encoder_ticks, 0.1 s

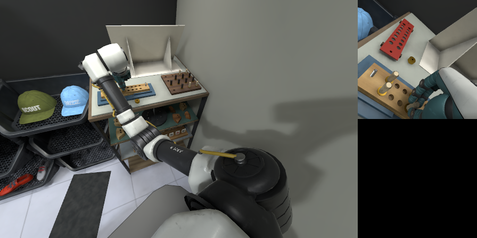R joints 57 -4 85 -20 -97 15, 650 -255 72, 3 -5 -100, 92 -38 5, 5, tips 15 37 125, 24 56 125, 6 57 126, -10 42 59, -21 40 54. Torso joints 244. Base. Head -46 45. Camera 110 -61 456, 40 -51 -76, -71 -70 9
2697,2008,3014,1826,941,2216,5,15,37,125,24,56,125,6,57,126,-10,42,59,-21,40,54,244,0,0,2048,1527,2556

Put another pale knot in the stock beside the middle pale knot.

2697,2008,3014,1826,941,2216,11,15,33,125,24,60,125,7,61,125,-10,42,59,-21,40,54,244,0,0,2048,1527,2556
